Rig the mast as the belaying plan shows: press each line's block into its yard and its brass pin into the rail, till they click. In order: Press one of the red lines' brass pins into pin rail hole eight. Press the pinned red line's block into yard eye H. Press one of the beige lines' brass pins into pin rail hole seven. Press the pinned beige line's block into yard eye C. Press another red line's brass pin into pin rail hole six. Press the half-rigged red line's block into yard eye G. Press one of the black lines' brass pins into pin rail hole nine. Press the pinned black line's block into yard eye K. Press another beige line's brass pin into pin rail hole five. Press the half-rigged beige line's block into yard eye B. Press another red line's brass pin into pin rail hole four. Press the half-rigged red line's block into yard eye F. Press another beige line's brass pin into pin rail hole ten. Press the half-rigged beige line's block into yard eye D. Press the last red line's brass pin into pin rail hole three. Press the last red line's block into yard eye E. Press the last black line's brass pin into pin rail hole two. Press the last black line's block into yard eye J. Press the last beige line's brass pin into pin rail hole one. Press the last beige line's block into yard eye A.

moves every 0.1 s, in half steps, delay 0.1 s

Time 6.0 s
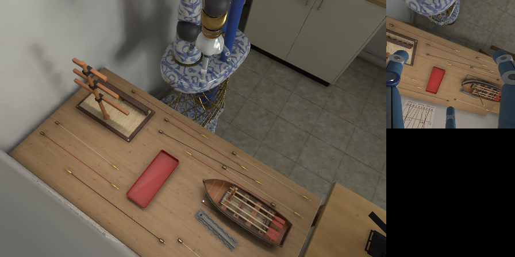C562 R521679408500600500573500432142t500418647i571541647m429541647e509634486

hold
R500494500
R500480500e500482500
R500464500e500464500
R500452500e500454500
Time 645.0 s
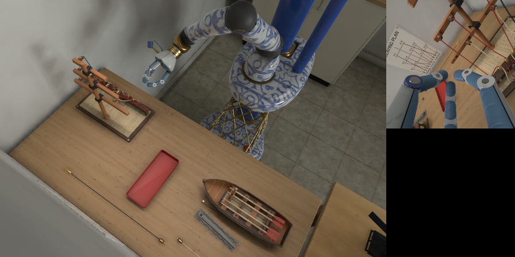C562 R468724421434544439514587548012t500486647i512507647m488507647e556636420

R550514437562494504500
R550514437562492500500
R552516436562490496500
R544512445554490496500
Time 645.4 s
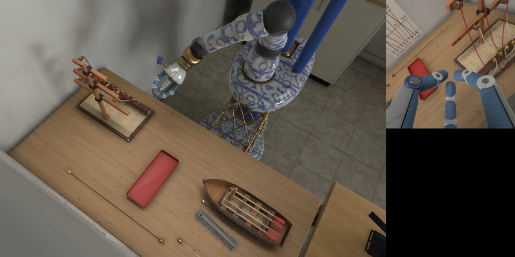C562 R479728409435565461509558581012t500486647i512507647m487507647e579631415

R529508460540492497500
R522508472530494496500
R520508475526494494500e504484530
R520506475526494494500e496484532
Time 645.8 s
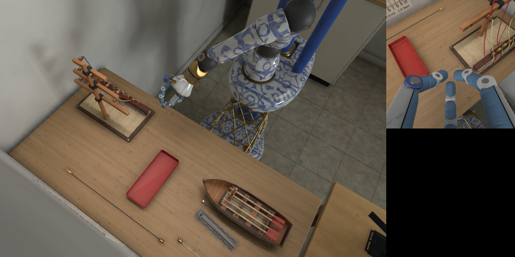C562 R486730401439576477504532595012t500486647i512507647m487507647e585628419

R520506471524492494500e515506489
R520506469526492494500e548540431
R526510468530492492500e566562403
R526510470532492492500e562570412
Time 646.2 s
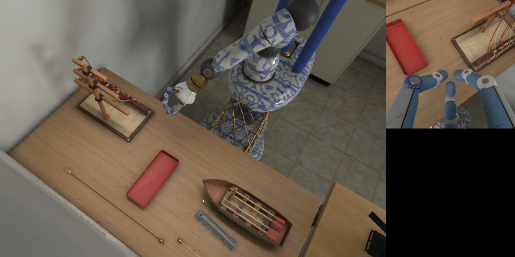C562 R490731395443581488500514599012t500486647i512507647m487507647e593634409

R528510468533488490500e557576420
R532510462537488488500e549580429
R528510466531490488500e535566448
R519508479522492493500e516542469
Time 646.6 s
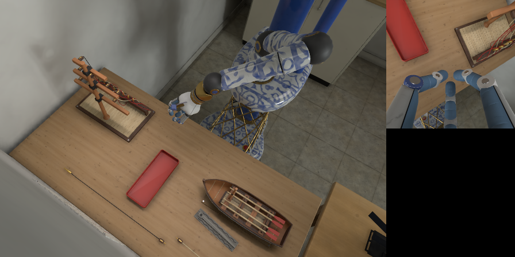C562 R497733388449586505492489599012t500486647i512507647m487507647e604650395

R509504489512496495500
hold
hold
hold
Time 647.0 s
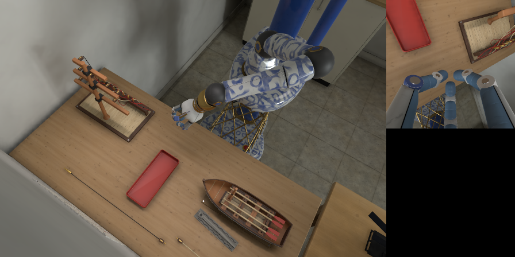C562 R499734386451587510489482598012t500486647i512507647m487507647e605653393

B501499500
B505497500
B511493500
B519488500
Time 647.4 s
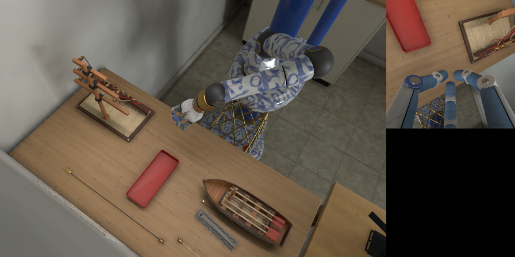C562 R497734385451587510489483598012t500486647i512507647m487507647e602652392

B525483500
B531480500
B535477500
B540474500
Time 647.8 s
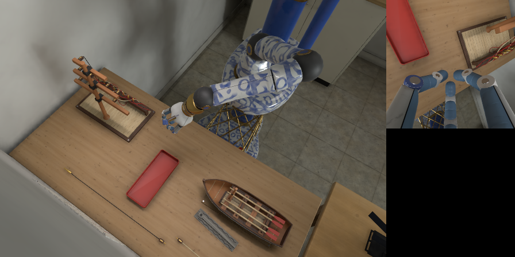C562 R485734380451587510489483598012t500486647i512507647m487507647e589652386

B543472500
B544471500
B544471500
B544471500
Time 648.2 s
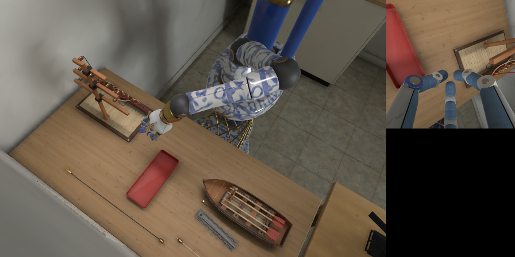C562 R465734371452587510489483598012t500486647i512507647m487507647e569652377

B542473500
B539474500
B536476500
B531479500
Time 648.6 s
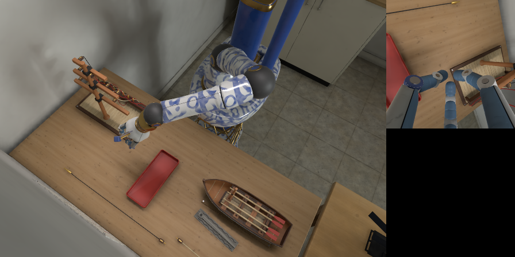C562 R446734363452587510489483598012t500486647i512507647m487507647e550652369

B525484500
B519488500
B513492500
hold
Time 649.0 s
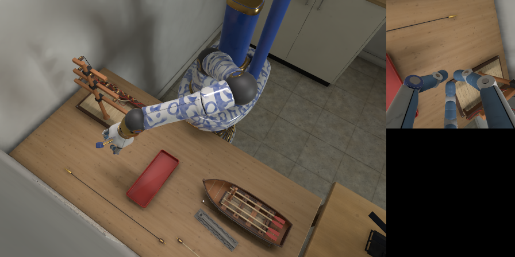C562 R435734358452587510489483598012t500486647i512507647m487507647e541652365

hold
R502498502
hold
hold
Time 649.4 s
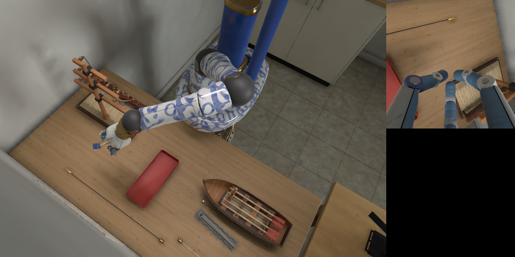C562 R435734358451587510489483598012t500486647i512507647m487507647e541652365

hold
hold
Rt500497501i502501501m498501501
Rt500482505i515509505m485509505
Rt500459506i536521506m464521506
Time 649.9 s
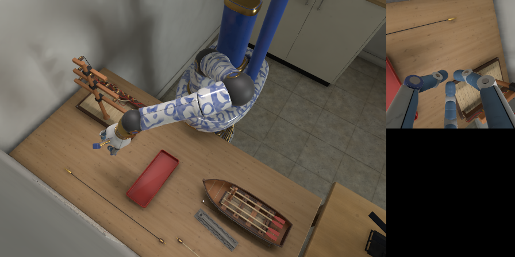C562 R435734358452587510489483598016t500484648i513508647m486508648e541652365

Rt500444500i549528500m451529500
Rt500455495i544525494m457525494
Rt500471493i527515493
Ri512507496
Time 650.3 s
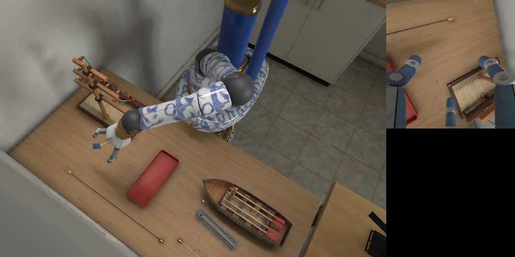C562 R435734358452587510489483598131t500426649i564537649m437537649e541652365

hold
hold
Rt500501500
hold
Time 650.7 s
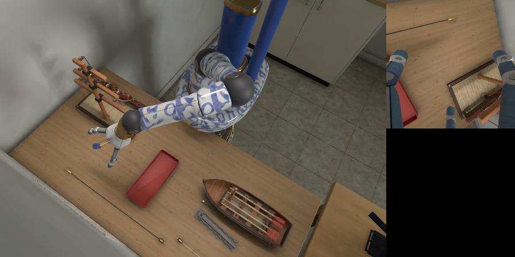C562 R435734358452587510489483598142t500417646i571541647m430541646e541652365

R498500500t500507500i496498500m505497500
R496502498t500512500i491495500m510494500
R492506497t500512500i490494500m511494500
R488510495t500509500i491495500m510494500
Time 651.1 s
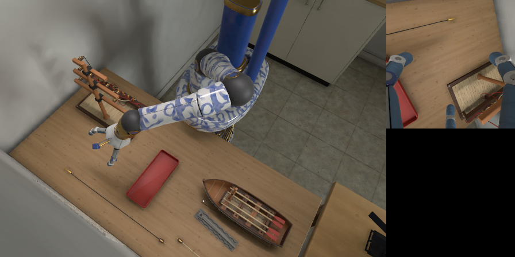C562 R434735357452587510489483598126t500429647i562536647m439535647e540653364

R482514493t500506500i491495500m510494500
R478516493t500505500i491495500m510494500
R477518491t500505500i491495500m510494500
R475518490t500506500i491495500m510494500
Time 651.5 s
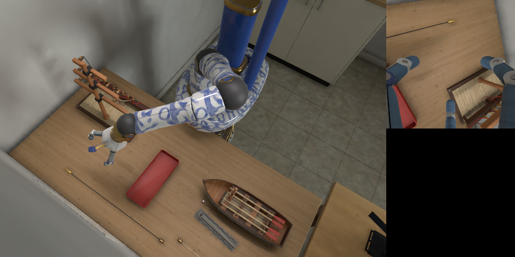C562 R430738356452587510489482598103t500437647i552530647m451528647e535655362

R475518490t500508500i490494500m510494500
R475518492t500509500i490494500m510494497
R475518490t500509500i490494497m510494492
R475518492t500508500i490494492m511494488
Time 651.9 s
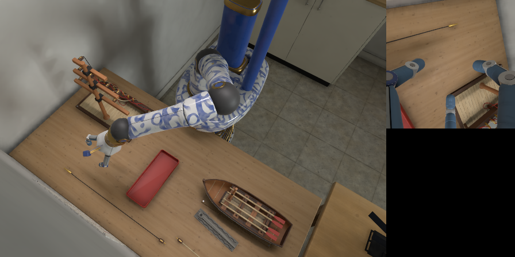C562 R424742354452587510489482598077t500447647i540523646m464520643e530659359

R475520490t500508500i490494489m510494490
R477520489t500510495i490494489m510494494
R475518492t500512490i490495493m509495497
R475518492t500511488i491495497m506497499
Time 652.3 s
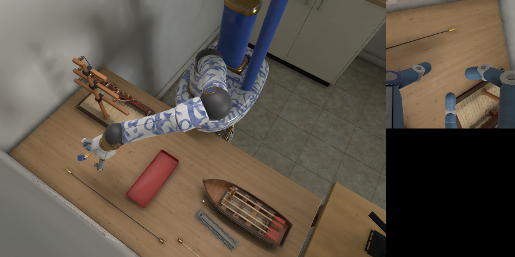C562 R419746352452587510489482598048t500461642i526515634m477513633e525662357

R475518492t500512491m505497499
R475518490t500509496i495497500m505497500
R477518489t500507498i495497500
R477518491t500505499
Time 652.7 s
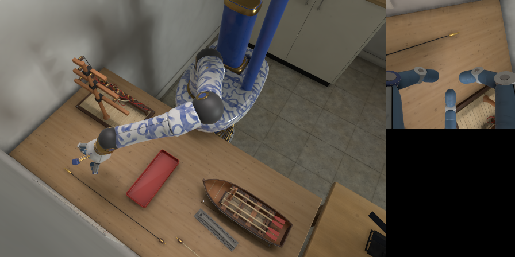C562 R414750349452587510489482598030t500473633i519511633m483510633e519666356

R475518492t500504500
R475518490t500506500
R475520490t500503499i497498498m503498498
R475518490t500501500i500500499m500500499
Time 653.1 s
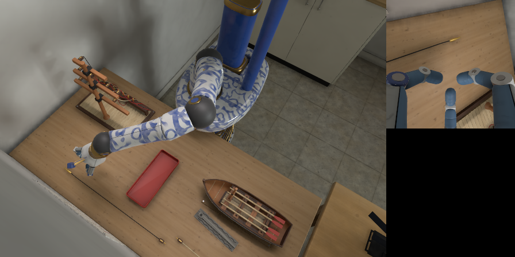C562 R409754347452587511489482598023t500479632i516509633m484509632e514671354

R475518492t500502500m499501500
R477518491i501501501
R475518492
R475518490
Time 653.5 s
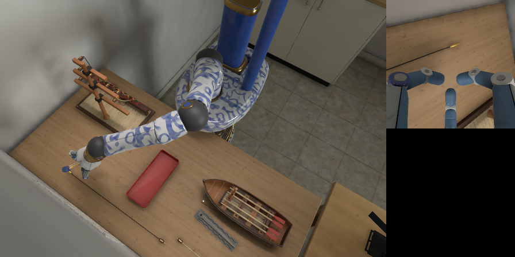C562 R404758345452587511489482598022t500481633i516510633m484510632e509675354

R475518490
R475520490
R475518492
R477518491
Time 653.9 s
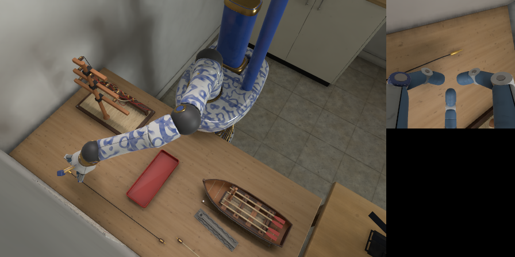C562 R398763343452587511489482598022t500481632i516510633m483510632e503680354

R477518491
R479516491
R484512493
R490508495
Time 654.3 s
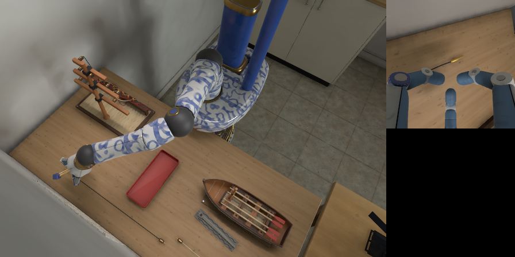C562 R394766341452587510489482598022t500481632i516510633m483510632e499684354

R494504498
hold
hold
hold
R490510505500506498500
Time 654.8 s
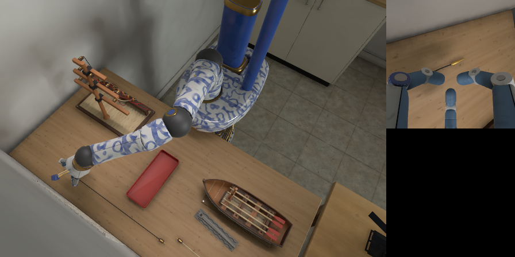C562 R393766341451587510489482598022t500481632i516510633m483510632e498685354

R479524509498514496500
R463542516498524494500
R455554521496530494500
R457554521498526496500
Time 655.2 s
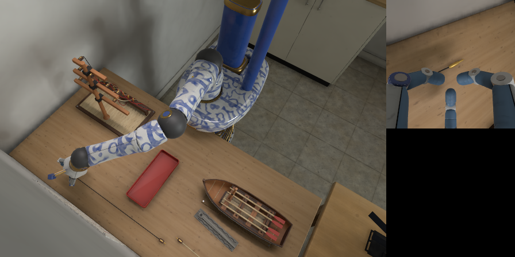C562 R388773344456588515501484599022t500481632i516510633m483510632e489695357

R463546516498518496500
R477536512498510498500
R486528507
R496516502
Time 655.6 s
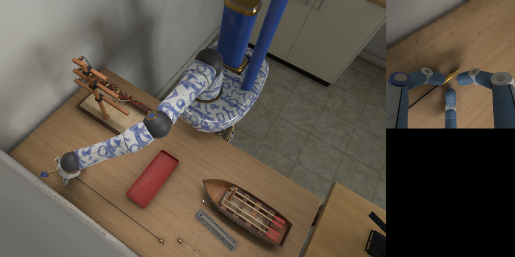C562 R382782347460590519513485598022t500481632i516510633m483510632e480703362

R500508500
R498508500m499499501
hold
Rm498498502
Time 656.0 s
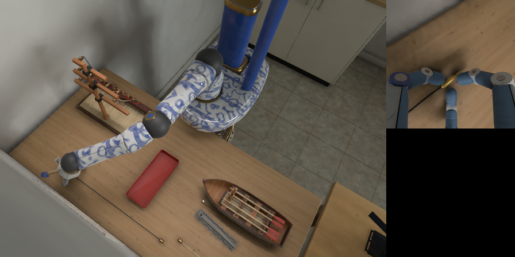C562 R382783347460590519512485598022t500481632i516510633m485510631e480704362

Rm497498502
Rt500503500i498498500m499498502
R498508500t500505500i496497500m502497501
R498510500i496497500
Rt500504500i495497500m502497501
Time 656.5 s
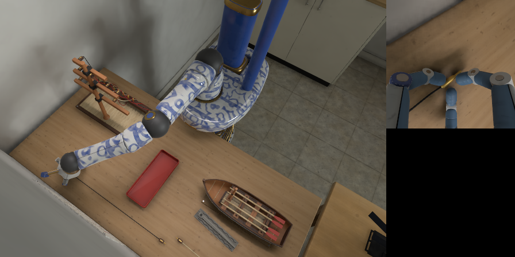C562 R382783347460590519512484598016t500485632i514508633m487510632e480704362

Rt500504500i495497500m502497501
Rt500504500i495497500m502496501
R496508500t500499500i500500499m502496501
Rm503496501
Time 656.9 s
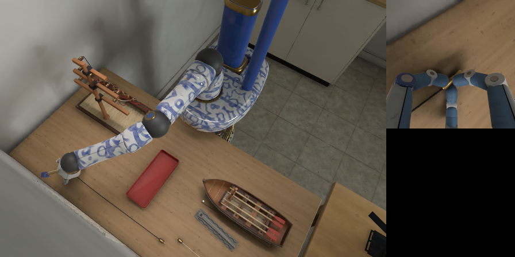C562 R381783347460590519512485598008t500489633i510506633m490508632e480704362

Rt500501500i499499499m499499500
Rt500504498i495498498m500497498
Rt500506497i493496497m502496497
hold
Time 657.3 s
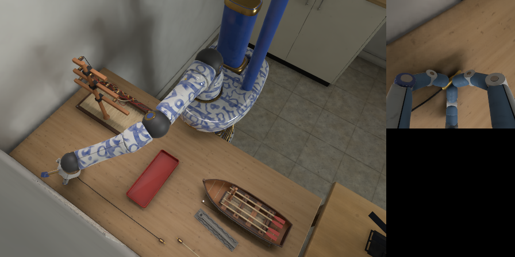C562 R381783347460590519512485598007t500488632i509506632m491508632e480704362

Ri496497498m503495497
R498504500i497498499
R498500500i499500501m503495496
R498492500
